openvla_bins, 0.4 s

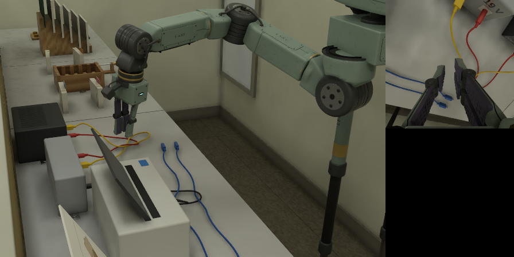R -178 0 1372, -15 86 49, -74 -42 52, 17. Base. Camera 666, 1 -92 -39

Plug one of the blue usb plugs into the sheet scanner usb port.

168 122 164 139 72 121 36 128 128 128
